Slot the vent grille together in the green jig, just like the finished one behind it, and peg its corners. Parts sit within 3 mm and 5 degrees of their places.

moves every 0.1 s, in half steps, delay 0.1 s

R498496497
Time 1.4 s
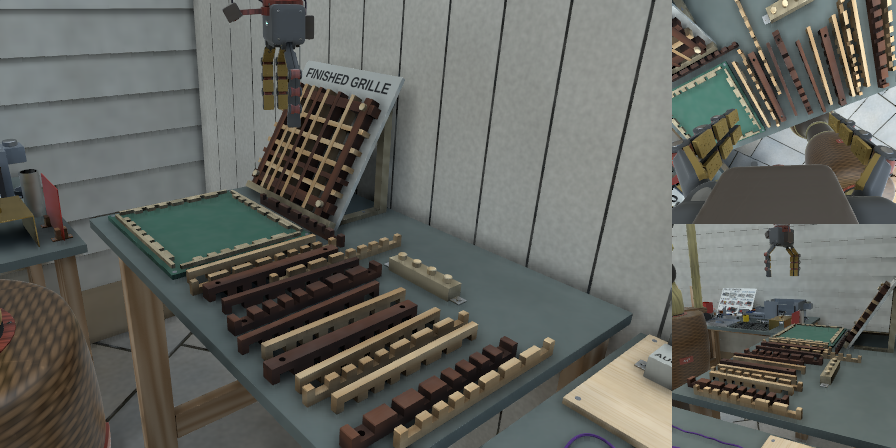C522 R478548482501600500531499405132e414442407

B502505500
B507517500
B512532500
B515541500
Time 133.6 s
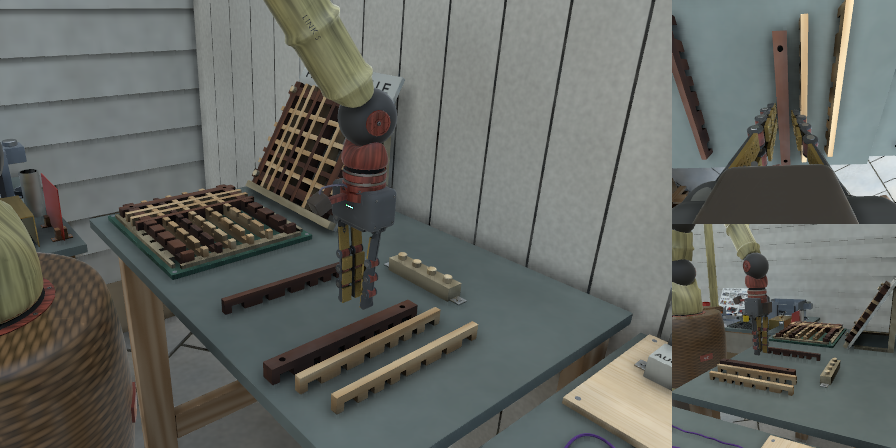C522 R514608437500600500564500423024e449459416

R566512418
R556520430
R543528447
R525530470
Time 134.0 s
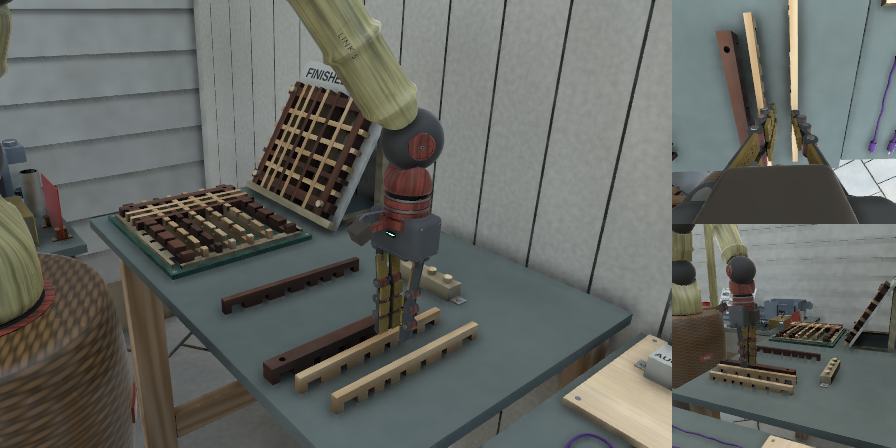C522 R526612423500600500564500423024e458465410

R509524489
R502512499
hold
hold
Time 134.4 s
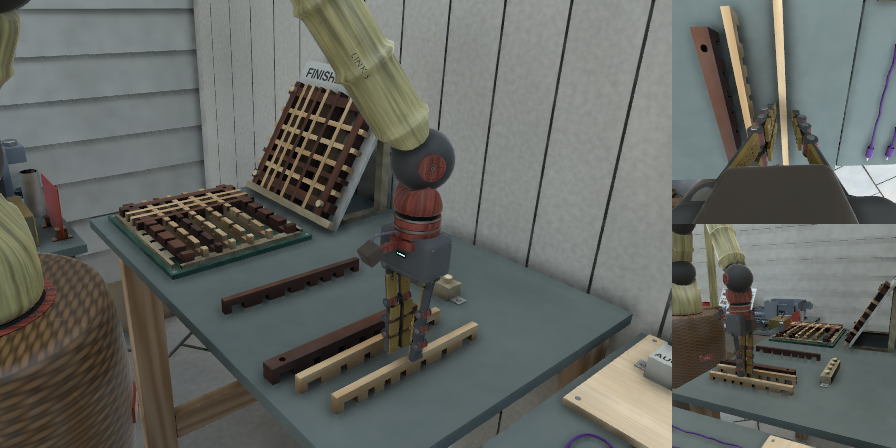C522 R528616421501600499564499423024e460467409

hold
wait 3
R498498501
hold
hold
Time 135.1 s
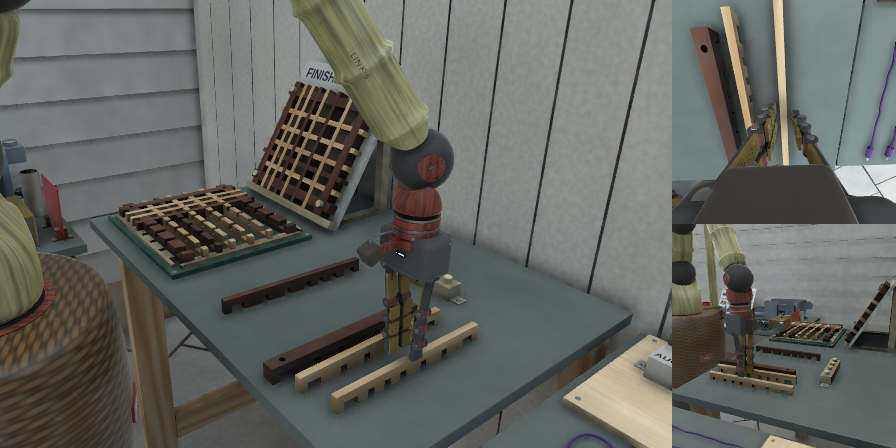C522 R528616422501600499564499423024e460467410

hold
R498510497
R498520497
R497522500
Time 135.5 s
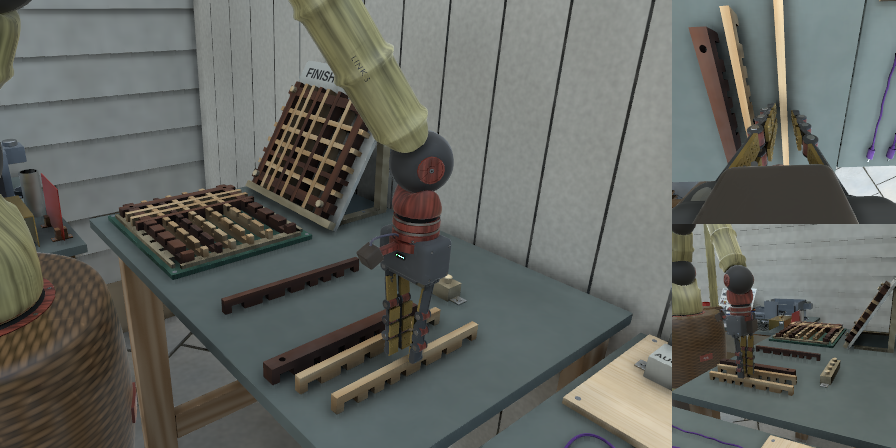C522 R528619421501600499564499423024e462469410

R500512500
hold
hold
R496496498500500500476
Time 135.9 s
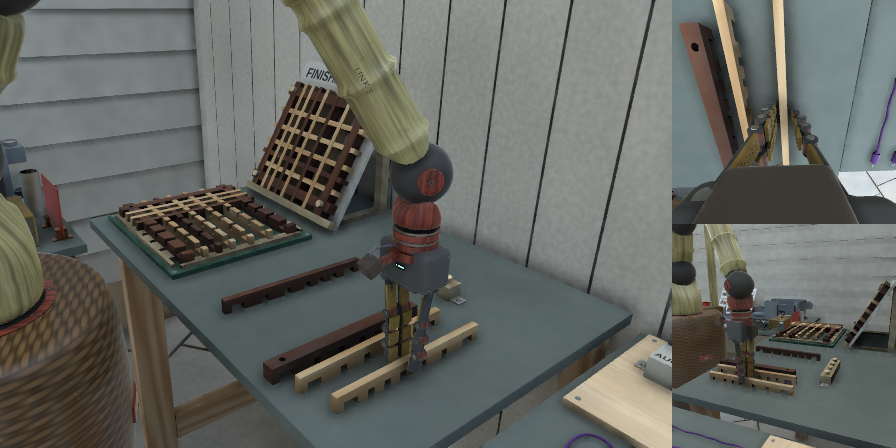C522 R528621422501600499564499423024e463470410

hold
hold
hold
hold
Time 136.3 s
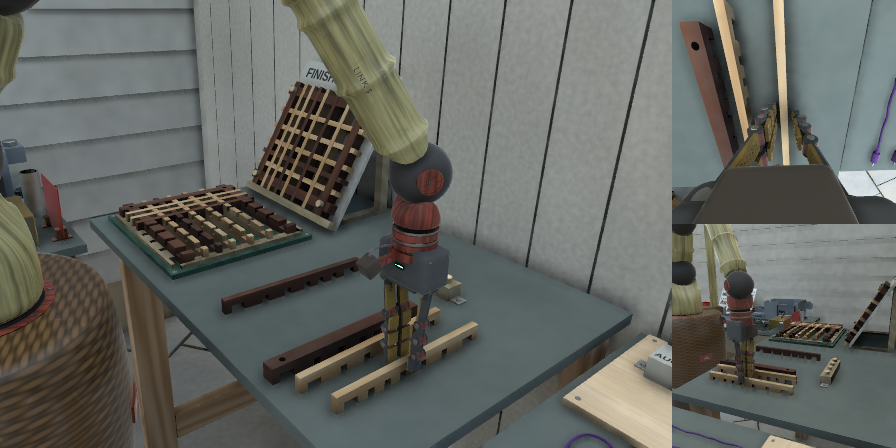C522 R528621421501600499564499423022e463470410

hold
hold
hold
hold
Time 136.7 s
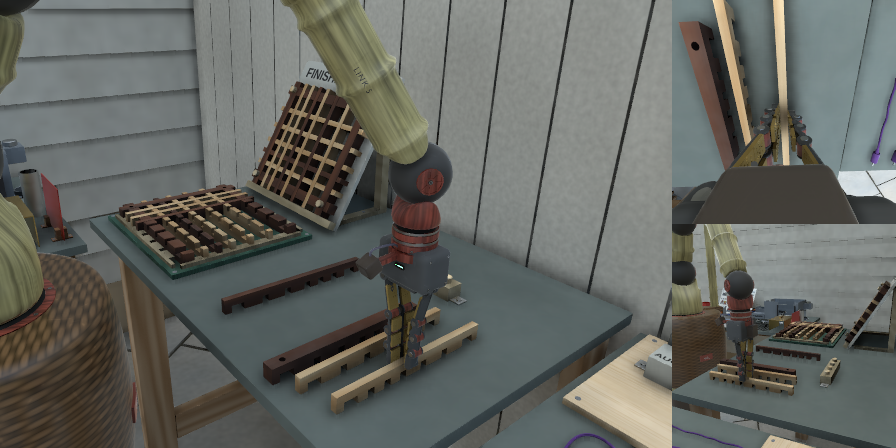C522 R528621421501600499564499423011e463470410

hold
hold
hold
R499478498
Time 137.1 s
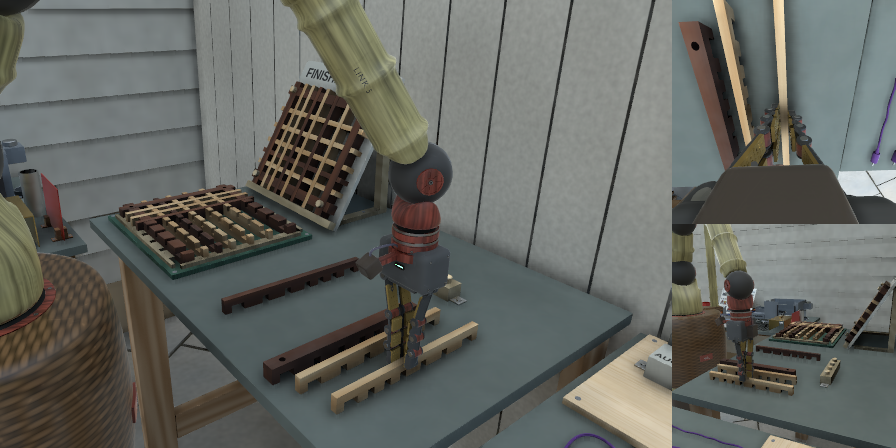C522 R528621421501600499564499423011e463470410

R497458502
R482438520
R463434541
R447446563
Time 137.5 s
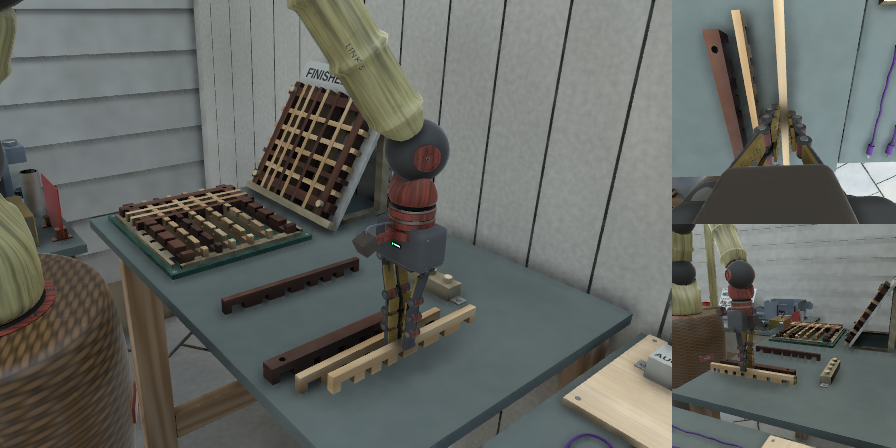C522 R524610426501600499564499423011e455462411

R436468578
R430486585
R430492585
R429496583
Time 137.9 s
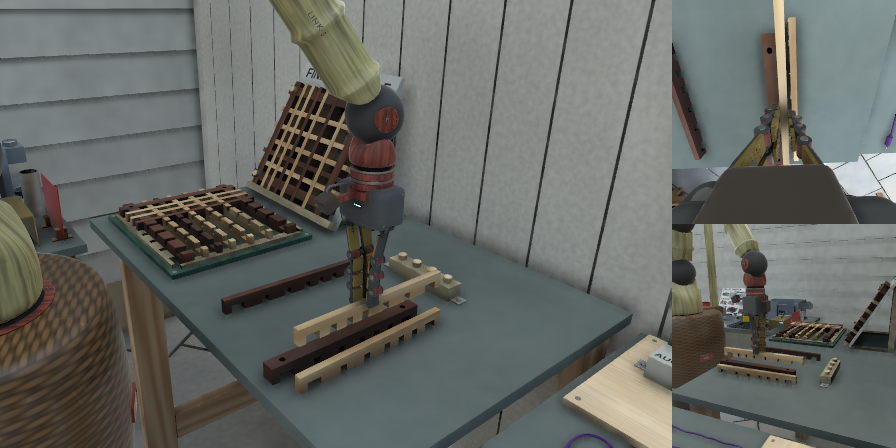C522 R510606443501600498564498423011e445457419

R428498584
R428498584
R430498585
R430498585
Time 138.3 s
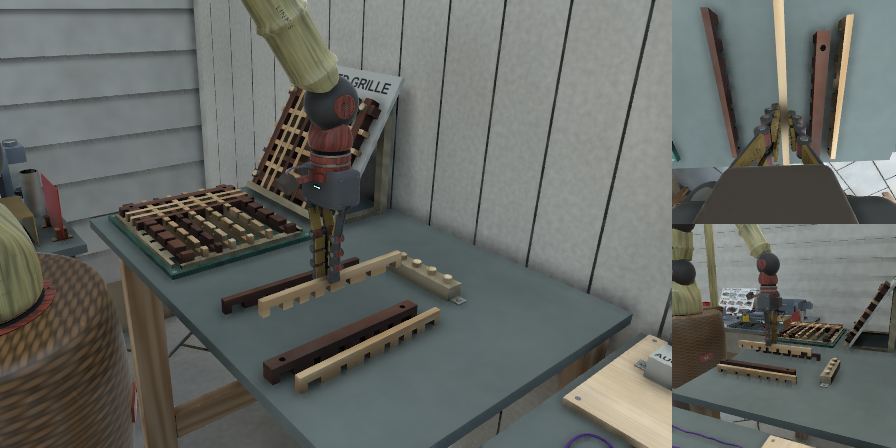C522 R495606462502600498564498424011e438456427

R429498583
R429496583
R430496585
R429498586
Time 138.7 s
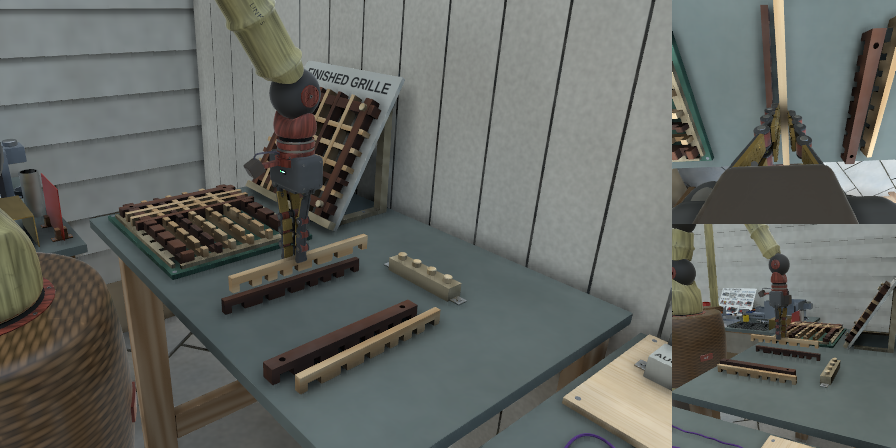C522 R480606480502600498564498424011e430456436

R429498586
R430498585
R430498585
R430498585
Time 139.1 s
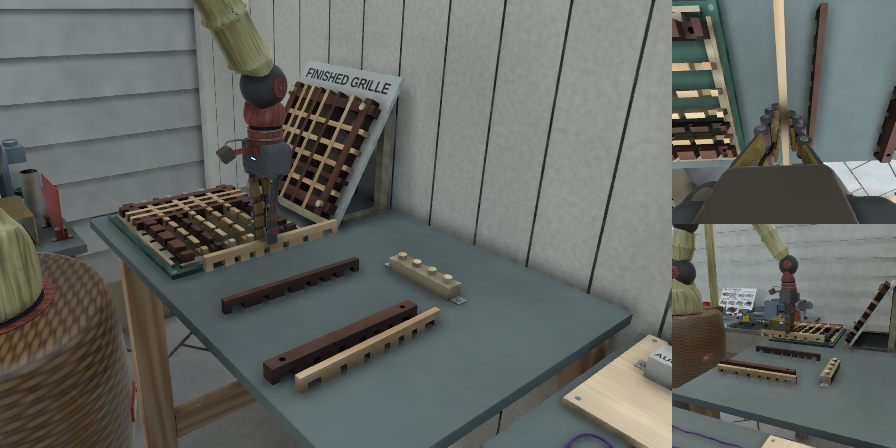C522 R465606499502600499564498423011e424457445

R429496586503502500500
R429496586
R428498584
R430498585
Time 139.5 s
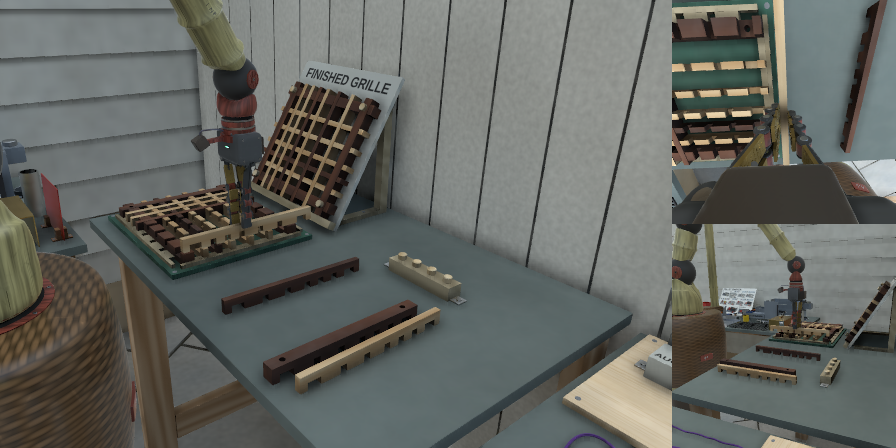C522 R450606517502600499564498423011e417460454

R430498585
R429496586
R429498586
R431500582
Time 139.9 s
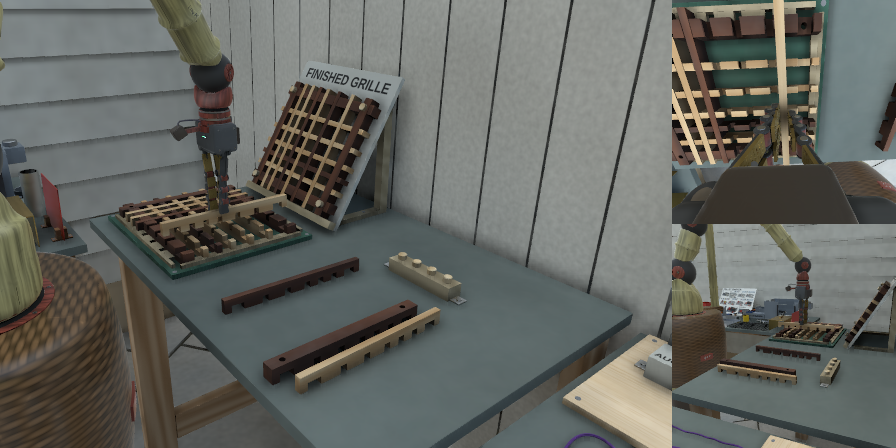C522 R435606536502600499564498423011e410464464

R434502580
R441504569
R453506554
R470510534
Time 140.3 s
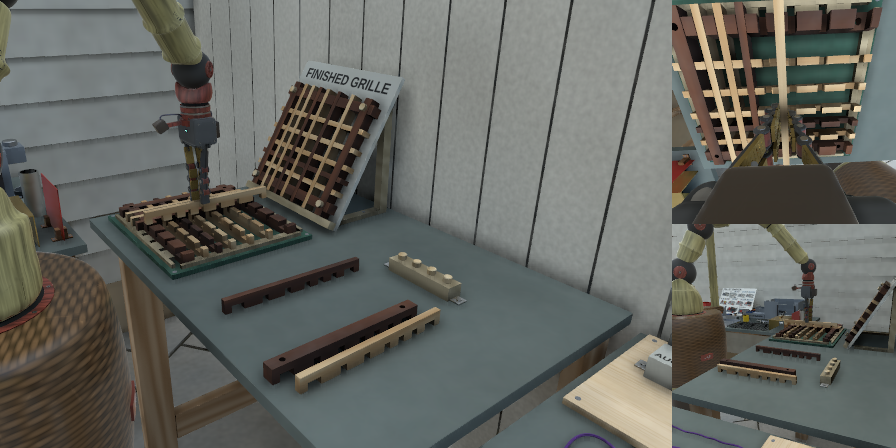C522 R423607551502600499564498423011e405470473

R484512516
R495508504501500502500
hold
hold
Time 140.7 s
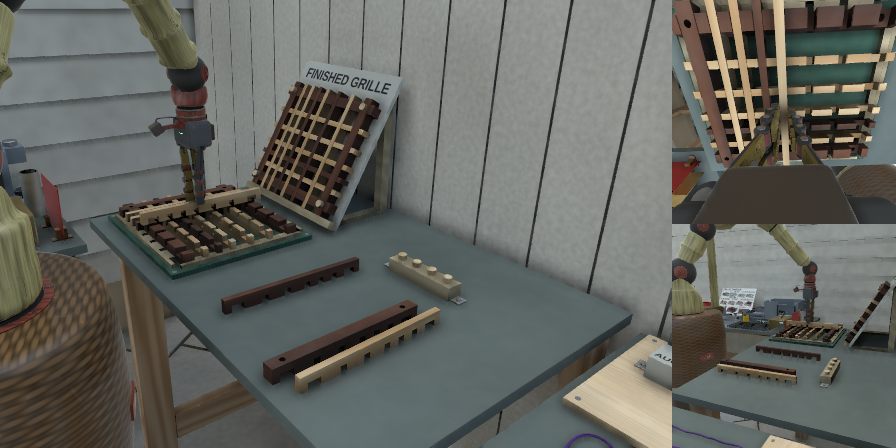C522 R421610554501600500564499423011e404472475

hold
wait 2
R498500497
R498504497
R498506497
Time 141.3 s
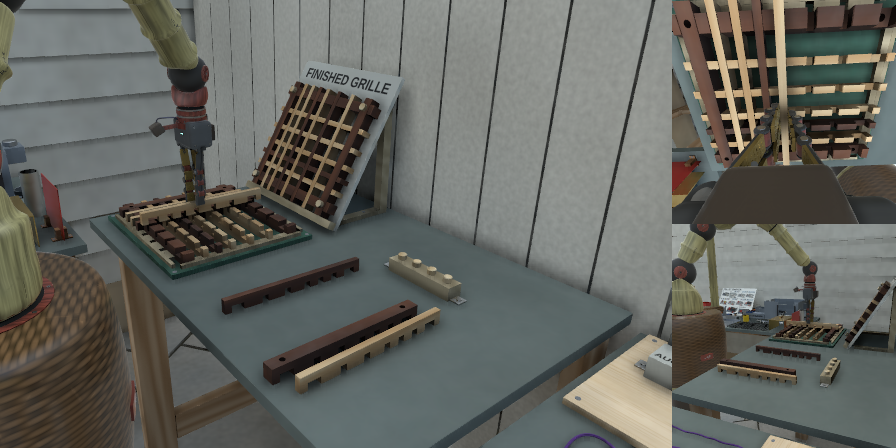C522 R421610554501600500564499423011e404473475

R499506498
R498508497
R498510497
R498512497
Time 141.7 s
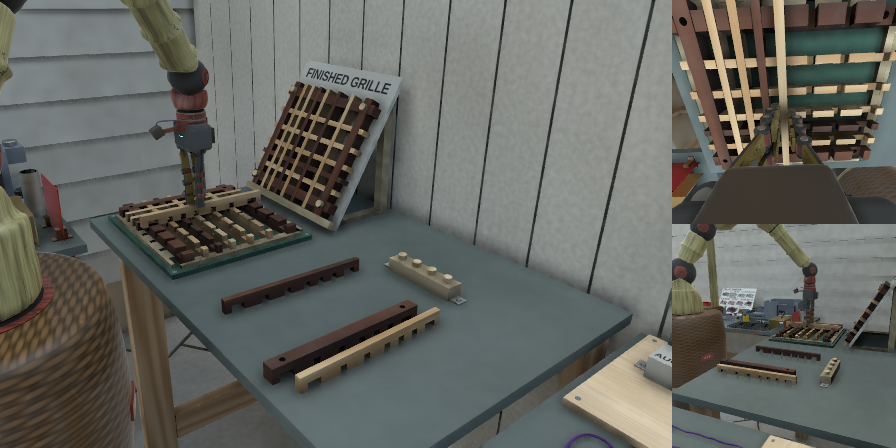C522 R420612554501600500563499423011e404474476

R500512497
R499510496
R498506497
R499504498
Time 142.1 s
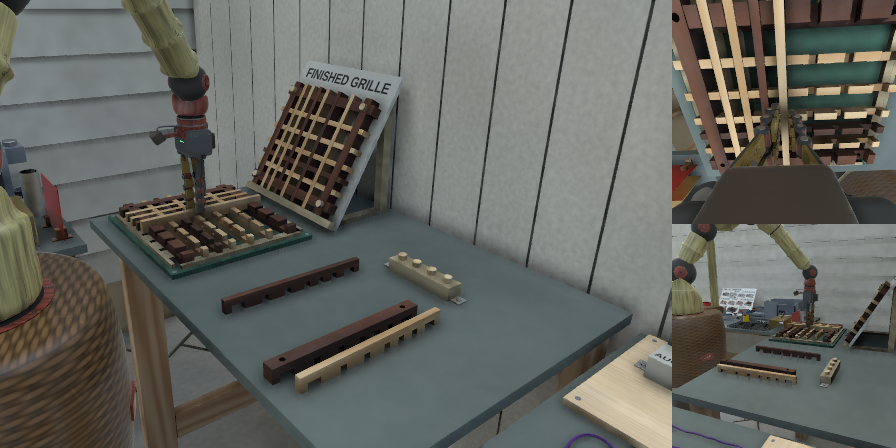C522 R421614554501600500564499423011e405475477

R497506500
R499506498
R499502496
R499500496
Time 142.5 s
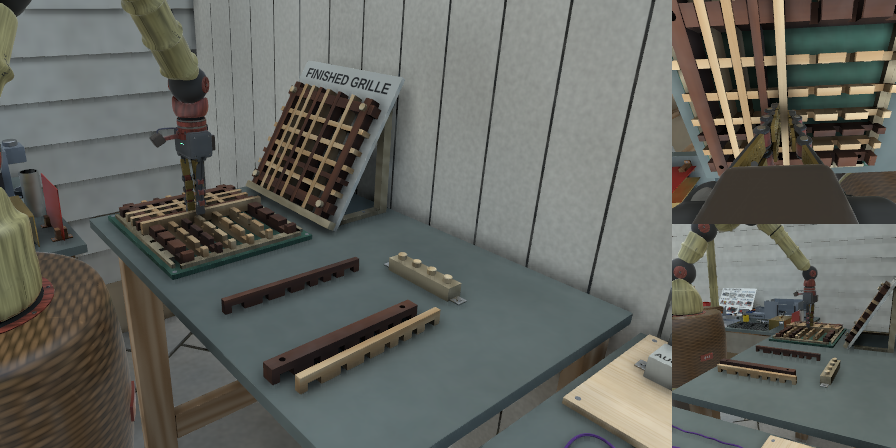C522 R421616554501600499564499423011e405476477

R498500497
hold
R499500496
R499500496
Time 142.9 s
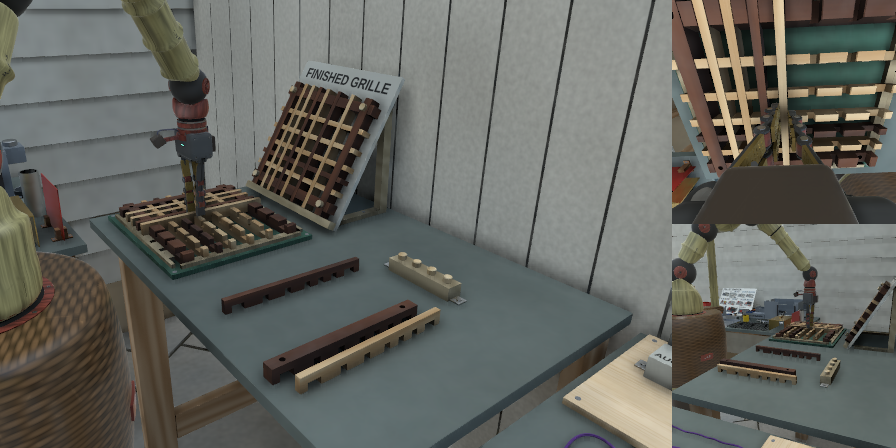C522 R421616554501600499564499423011e405476478

R498502497
hold
hold
R498500497500500500510
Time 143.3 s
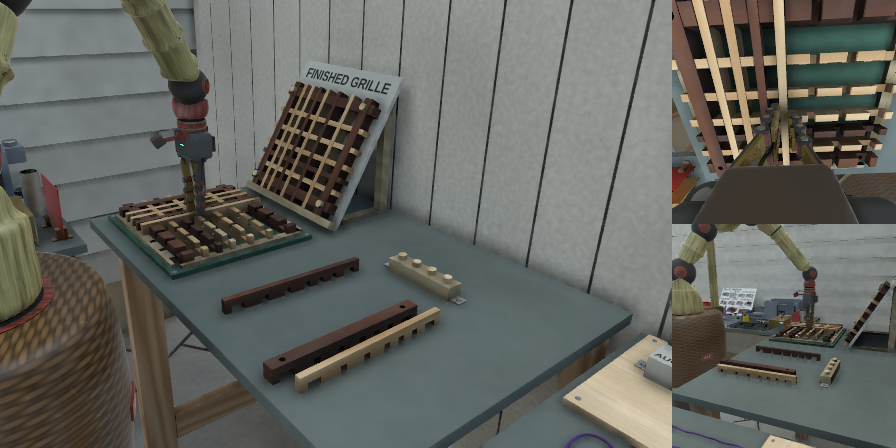C522 R421616554501600500564499423011e405476478

R498494497500500500507
R498484497
R499474496
R509474486502500499500
R517488476
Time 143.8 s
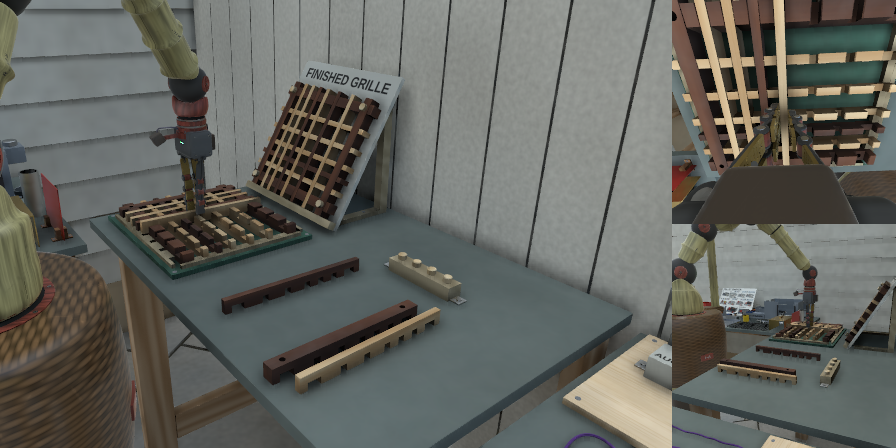C522 R421613553501600500564499423017e405474476

R513506481
R504516492
R499514498
R497506500
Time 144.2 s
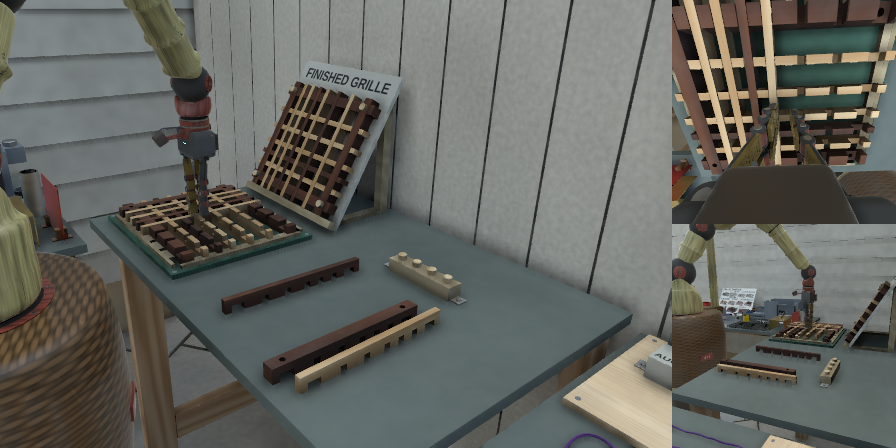C522 R423615551501600500564499423018e406475476

R498500497
R499502496
R499504496
R499506496
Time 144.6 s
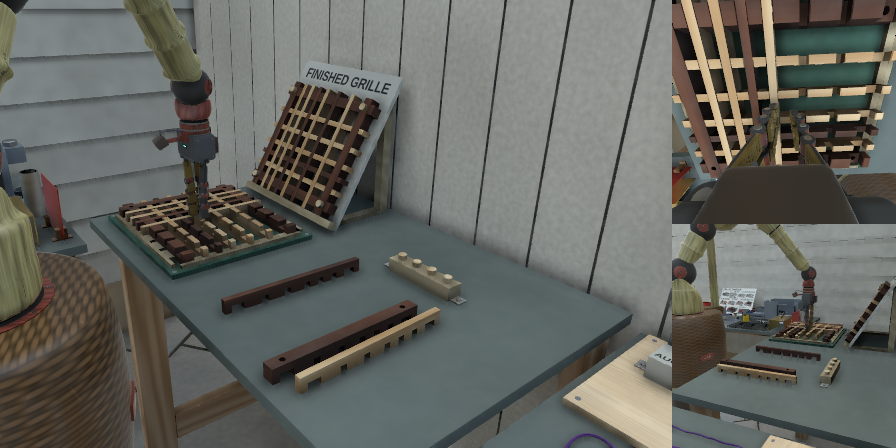C522 R423616551501600500564500423018e406475476

hold
hold
hold
R501490492499500498506
R507472485
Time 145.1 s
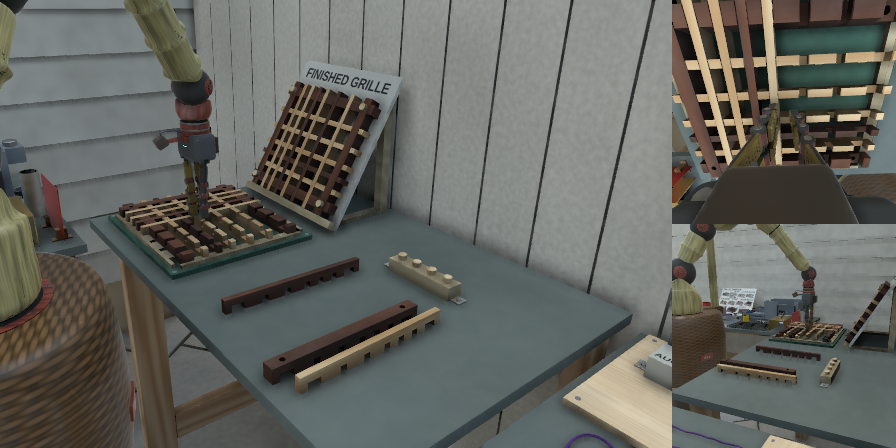C522 R423616551501600500564500423018e406475476

R526456464
R548454436500502500500
R562466418
R568482414
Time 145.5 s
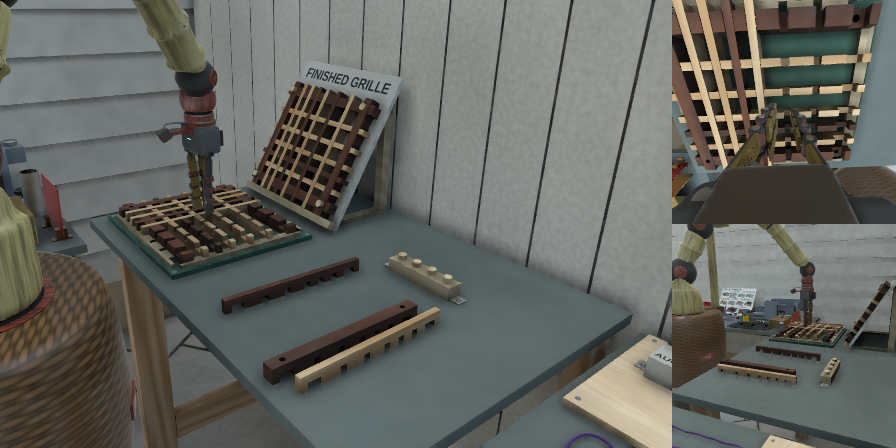C522 R431609541501600500563499422024e410466466

R568492414
R568496414
R568496414499502498500
R569496411
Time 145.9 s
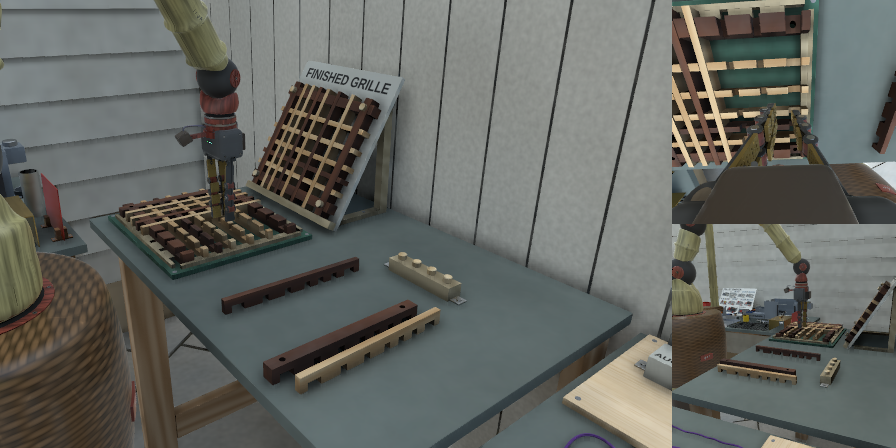C522 R446608523501600500563500422024e417461456

R569496411
R569498411
R570498413499502498500
R568500414
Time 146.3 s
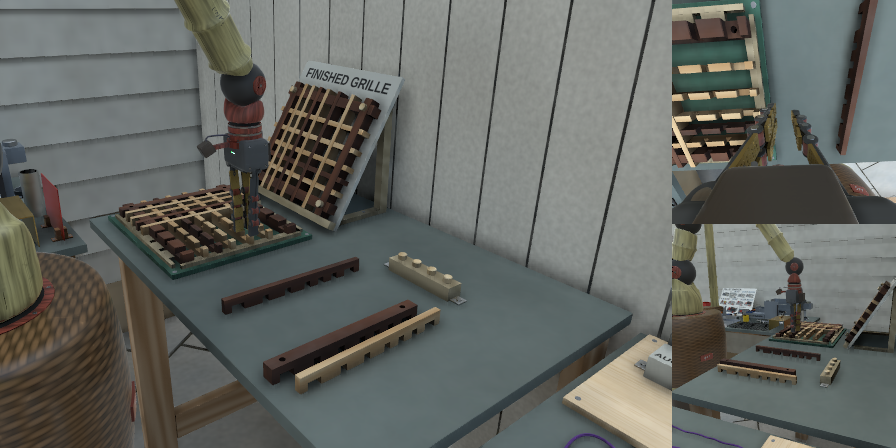C522 R461608504501600500562500422024e424458446

R566506413
R565512419
R554520431499502498500
R540528449
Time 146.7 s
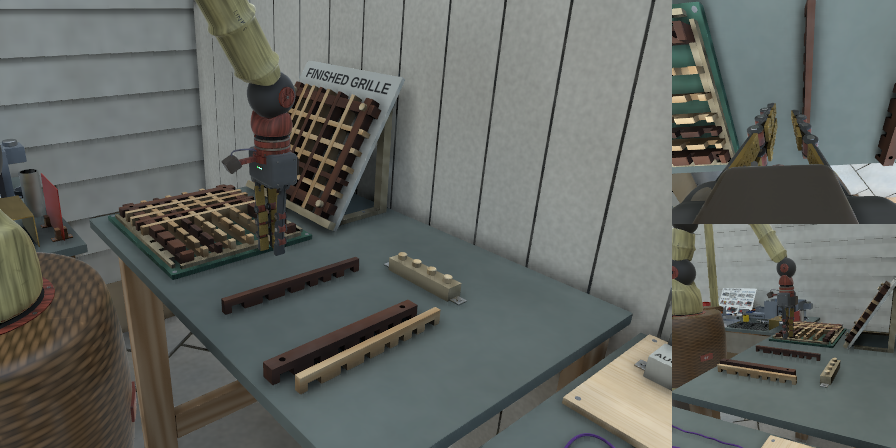C522 R475610487500600500561500421024e431459439

R522530472
R507524490
R499512496
hold
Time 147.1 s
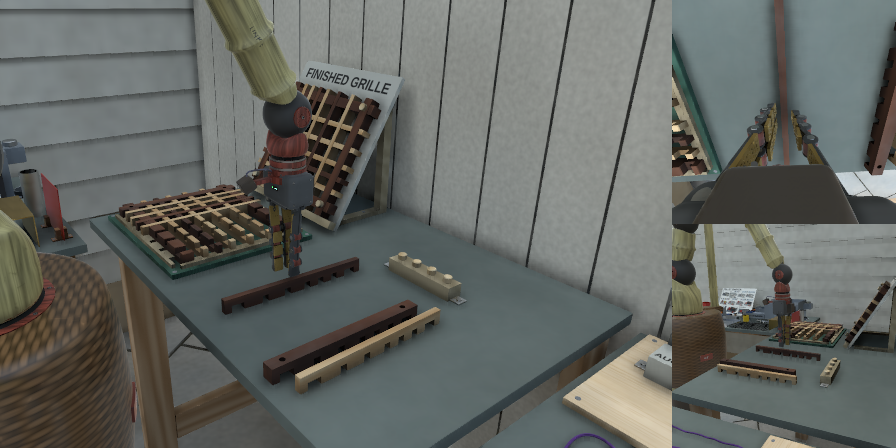C522 R479616482501600500561499421024e435462440

hold
R499496498
R499500498
R499510498
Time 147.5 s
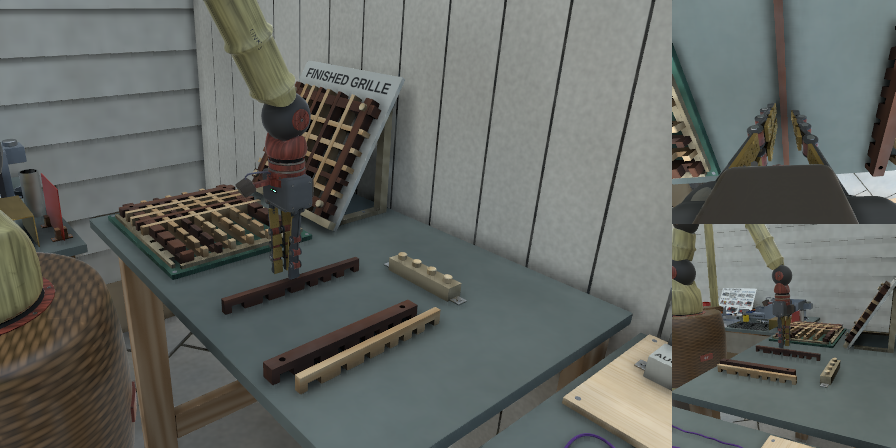C522 R479616482501600500561499421024e435462440

R499520498
R499518498
R500510497
R500504497
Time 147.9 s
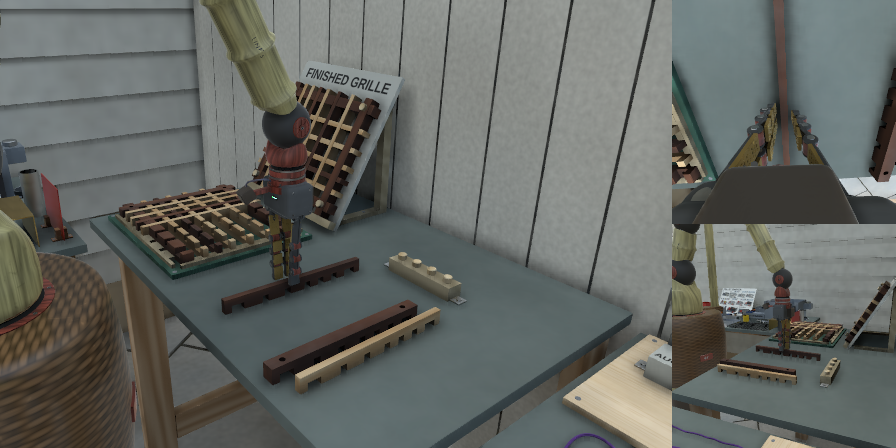C522 R479620482501600499561499421024e437464442

hold
hold
R499496498500500500476
hold
hold
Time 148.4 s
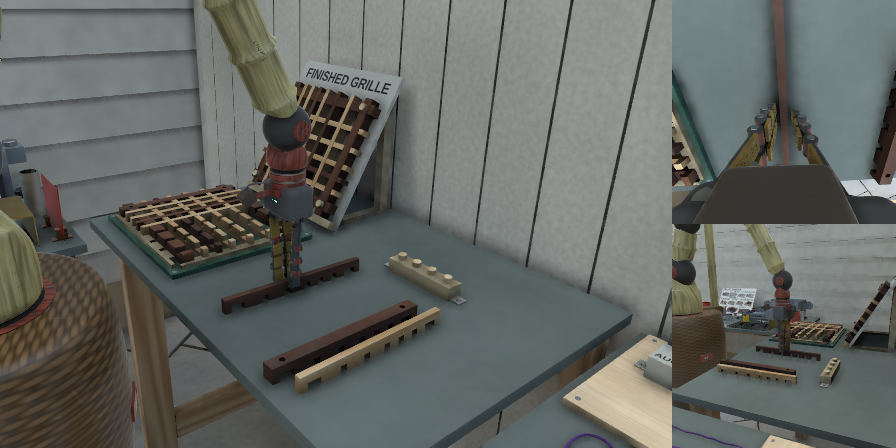C522 R479621482501600499561499421024e437464442

R498496497
hold
hold
hold
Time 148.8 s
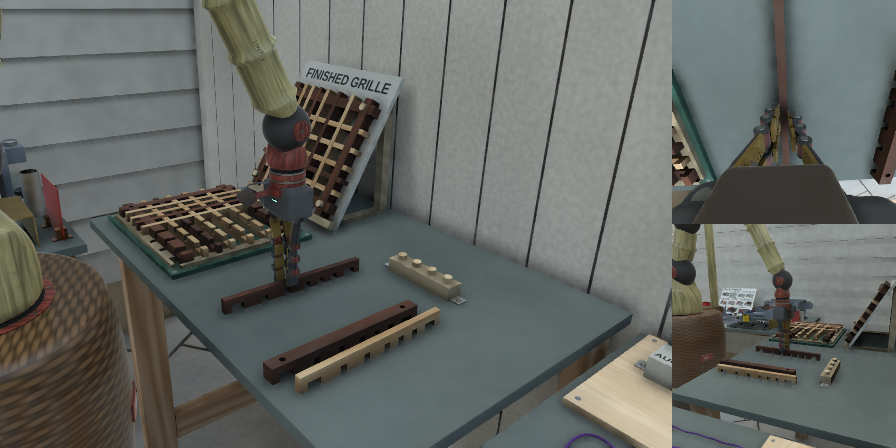C522 R479621482501600499561499421012e437464442

hold
R499496498
hold
hold
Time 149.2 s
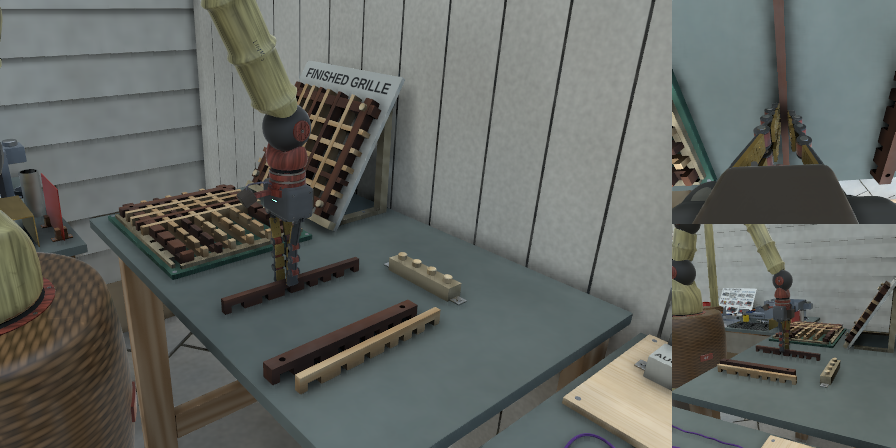C522 R479621482501600499561499421011e437464442

hold
hold
R499496496
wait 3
R499480498
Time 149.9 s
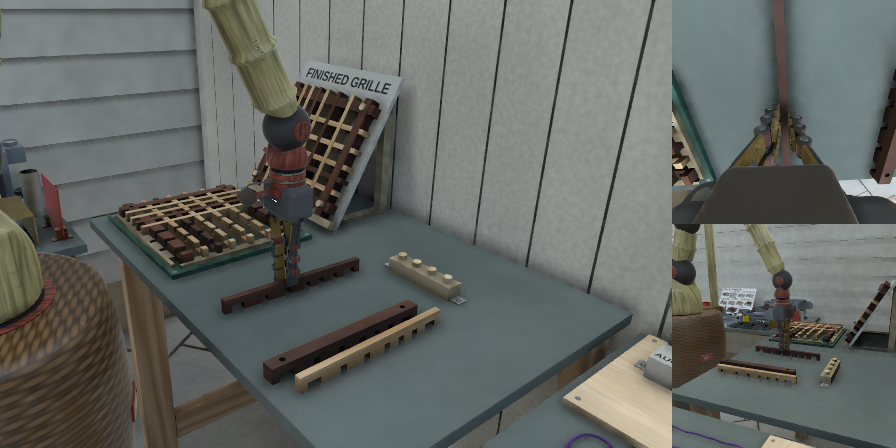C522 R479621481501600499561499421011e437464442

R496462501
R484440516500498500500
R473432534500490500500
R465446550500462500500
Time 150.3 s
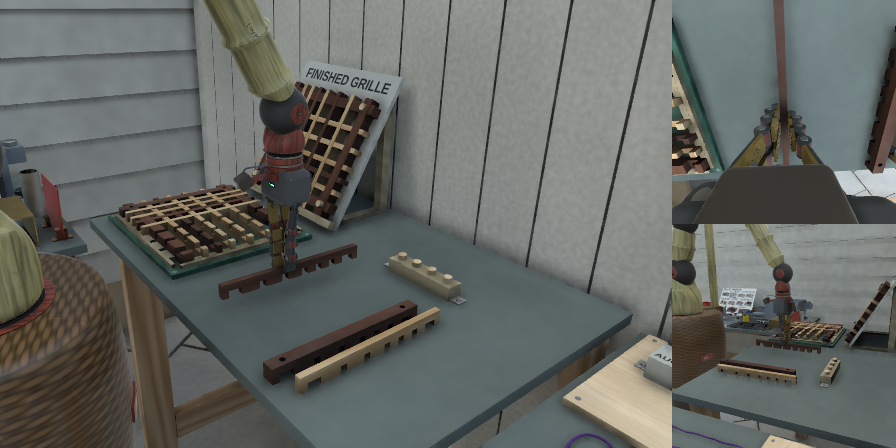C522 R477610485502600500563499423011e431458439

R460468558498436501500
R460484558500424503500
R463490551501420502500
R465492547503420500500
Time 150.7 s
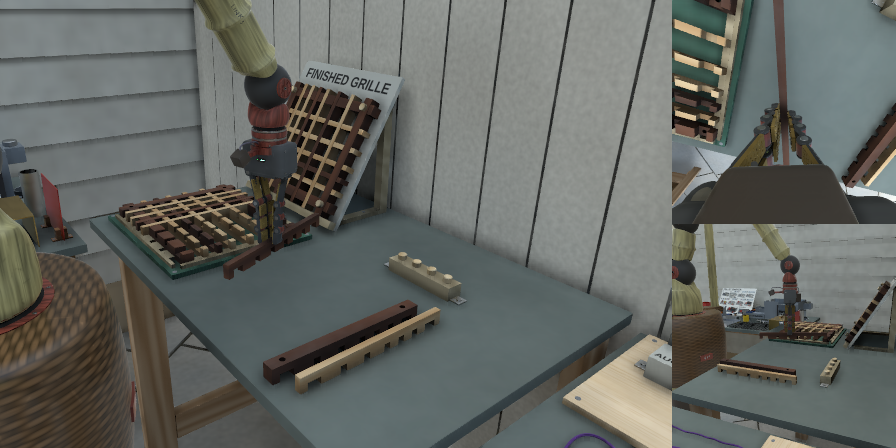C522 R469606498501600499594498465011e426458444

R463492549503420500500
R463494549501420502500
R463498549500420500500
R465498550500420500500
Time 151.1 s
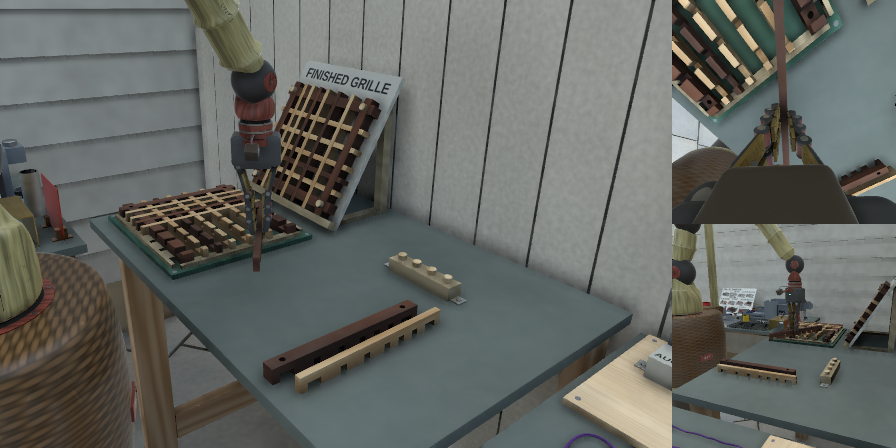C522 R461606509501600499597499525011e422459449

R465496550501420502500
R463496549503420500500
R462496547503420500500
R463496549500420500500
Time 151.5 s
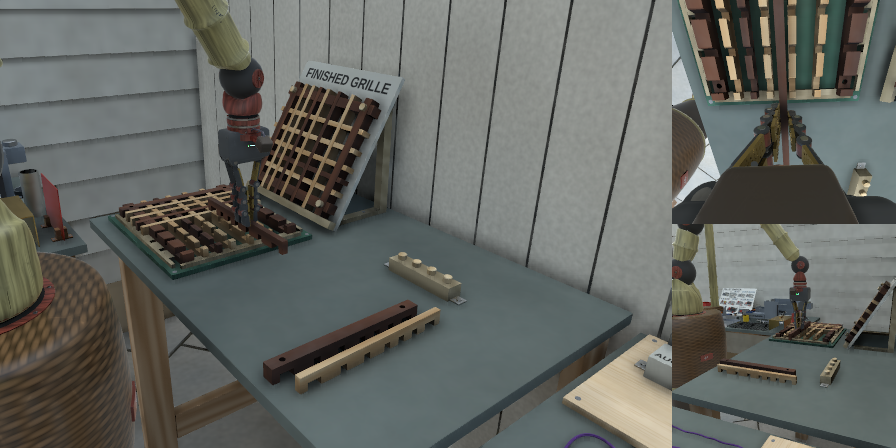C522 R453606520501600500566499575011e419461455

R465496550500420500500
R465496550501420502500
R463496549501420502500
R463498549503420500500
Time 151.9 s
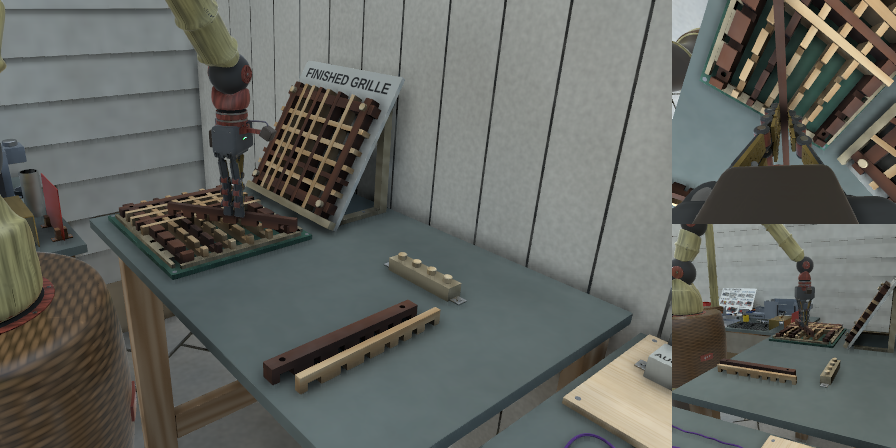C522 R446606531501600500512500599011e416464461

R465498547503422500500
R465498547500424500500
R465500547500426500500
R467504546501438502500
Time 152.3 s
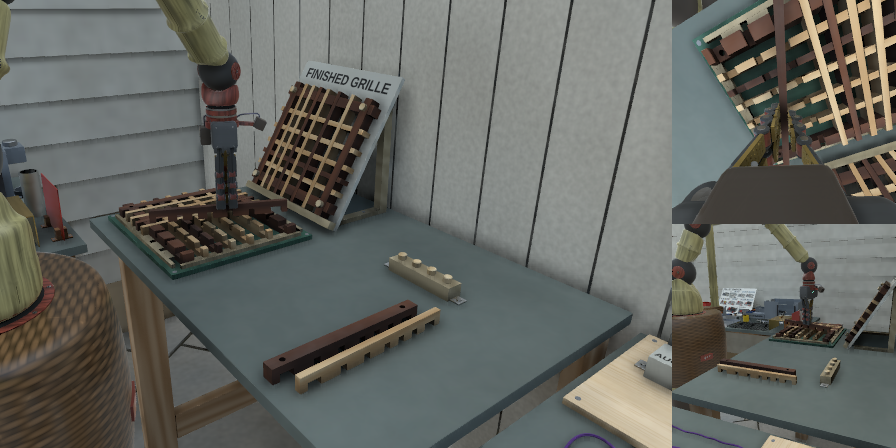C522 R438606542501600500456501590011e412468467

R468506541501452502500
R478508528503472500500
R488510514
R496506501
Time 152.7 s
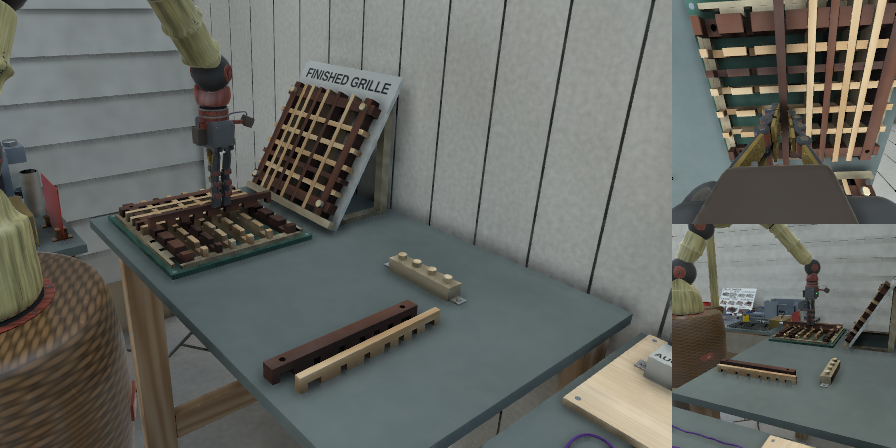C522 R434609549501600500436500577011e411471472

Re504506519
hold
R499496498
R499498498
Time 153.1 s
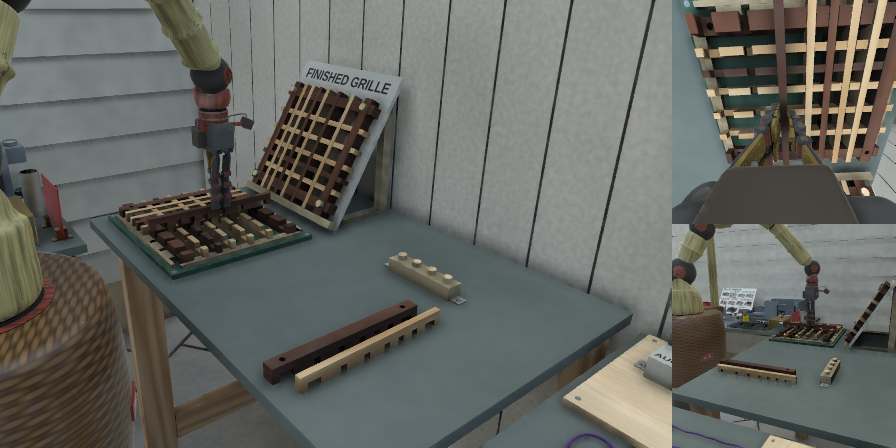C522 R434609549500600501437500577011e411471472

R498502497
R498506497
R498506497
R500506497
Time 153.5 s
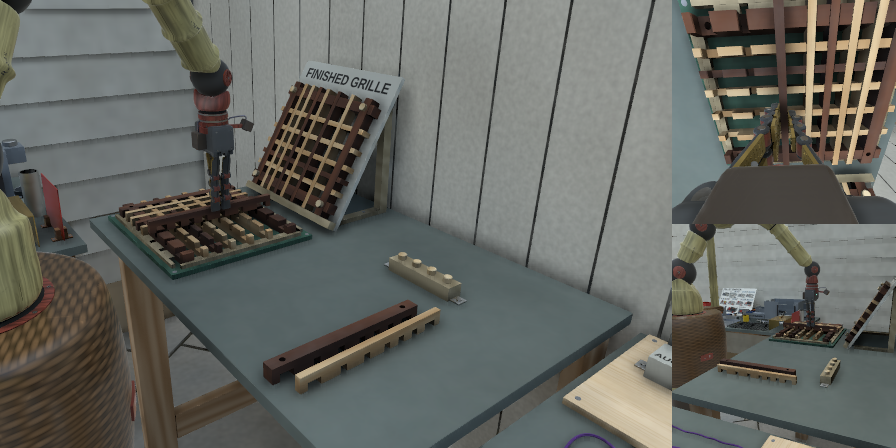C522 R433611549500600501437500577011e411472473

R500508497
R499508498
R498510497
R498510497
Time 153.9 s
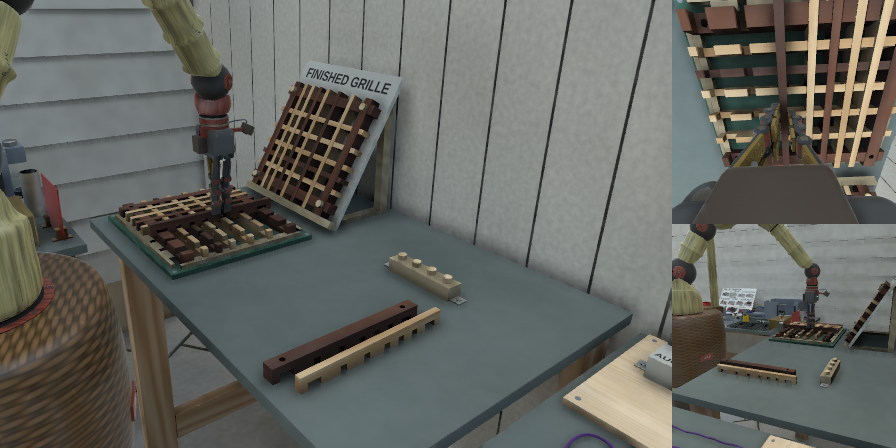C522 R434613549500600501437500577011e411473474

R498510497
R499506498
R497504500
R499504498500500500500
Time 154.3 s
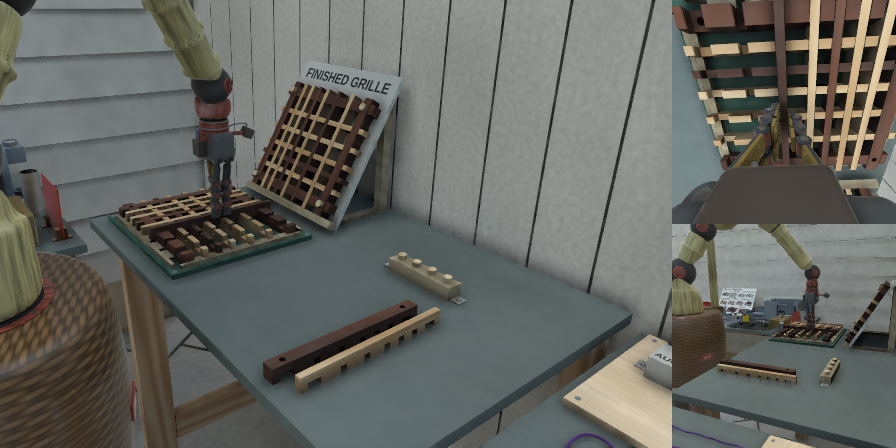C522 R434615549500600501437500577011e412474475

R499504496
R499506496
R499508498
hold
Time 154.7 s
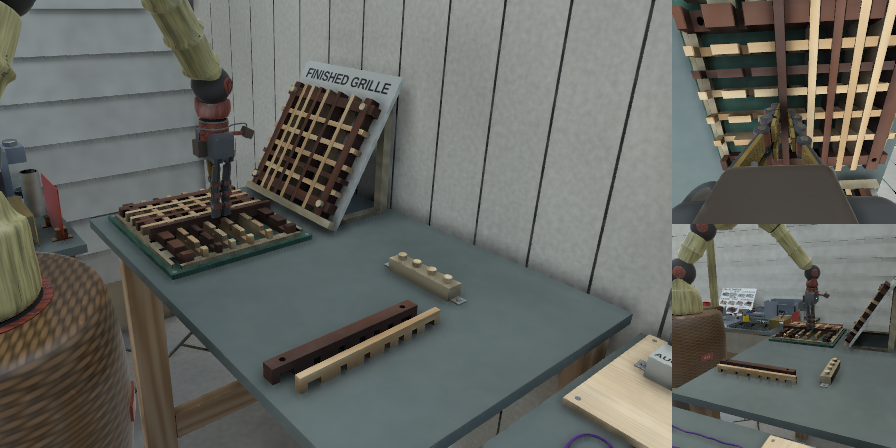C522 R434615549500600501437500577011e412475475

R499508496
R499502496
R499502496
hold
